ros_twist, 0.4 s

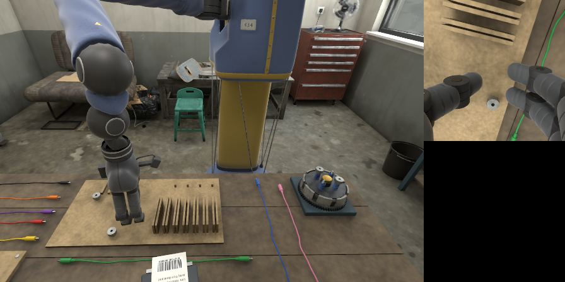R 857 -396 103, 0 1 -100, 97 23 0, 26, tips 0 -25 177, 15 23 178, -15 24 178. Base. Camera 1228 -191 579, -82 -1 -57, -2 100 1

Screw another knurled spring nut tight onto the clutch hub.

twist: {linear: {x: 0.034, y: -0.159, z: -0.049}, angular: {x: 0.00, y: 0.00, z: 0.00}}
gripper: {position: 0.027}
thumb: {thumb_x: 0.000, thumb_y: 0.000, thumb_z: 0.000}
index: {index_x: 0.000, index_y: 0.000, index_z: 0.000}
middle: {middle_x: 0.000, middle_y: 0.000, middle_z: 0.000}
cmd_vel: {linear: {x: 0.000, y: 0.000}, angular: {z: 0.000}}
